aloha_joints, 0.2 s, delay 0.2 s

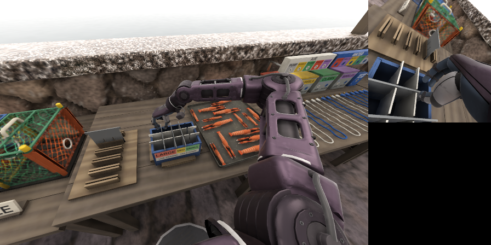R joints 107 59 -112 109 102 -41 -7, 495 -150 141, 1 5 -100, 61 79 5, 16, tips 13 25 104, 20 54 105, 5 54 105, -9 34 55, -18 33 50. Torso joints 635. Base. Head -31 44. Camera 122 -45 528, 62 -37 -69, -51 -86 0
[1.861, 1.025, -1.954, 1.896, 1.772, -0.710, -0.129, 0.20, 0.013, 0.025, 0.104, 0.020, 0.054, 0.105, 0.005, 0.054, 0.105, -0.009, 0.034, 0.055, -0.018, 0.033, 0.050, 0.635, 0.000, 0.000, 0.000, -0.534, 0.766]

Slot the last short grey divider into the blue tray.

[1.872, 0.574, -1.981, 1.769, 1.197, -0.841, 1.038, 0.20, 0.013, 0.025, 0.104, 0.020, 0.055, 0.105, 0.005, 0.055, 0.105, -0.009, 0.034, 0.055, -0.018, 0.033, 0.049, 0.635, 0.000, 0.000, 0.000, -0.534, 0.766]
